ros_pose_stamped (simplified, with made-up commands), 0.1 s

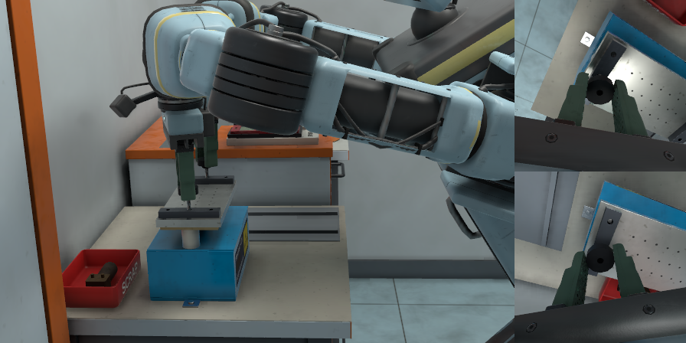R 499 -47 975, 1 0 -100, -53 85 -1, 29. L 502 121 973, 0 -1 -100, 29 -96 1, 27. Base. Camera 291 1144 1290, 10 -96 -27, -100 -9 -4
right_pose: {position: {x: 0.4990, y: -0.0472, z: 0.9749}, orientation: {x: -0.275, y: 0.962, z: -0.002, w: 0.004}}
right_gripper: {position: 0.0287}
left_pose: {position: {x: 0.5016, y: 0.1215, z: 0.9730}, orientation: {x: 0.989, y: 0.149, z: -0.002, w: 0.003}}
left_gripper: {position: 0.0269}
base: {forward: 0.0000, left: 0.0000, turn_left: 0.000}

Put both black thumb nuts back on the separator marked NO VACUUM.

right_pose: {position: {x: 0.4984, y: -0.0474, z: 0.9690}, orientation: {x: -0.274, y: 0.962, z: -0.001, w: 0.004}}
right_gripper: {position: 0.0004}
left_pose: {position: {x: 0.5007, y: 0.1220, z: 0.9676}, orientation: {x: 0.989, y: 0.149, z: -0.001, w: 0.004}}
left_gripper: {position: 0.0002}
base: {forward: 0.0001, left: 0.0000, turn_left: 0.000}
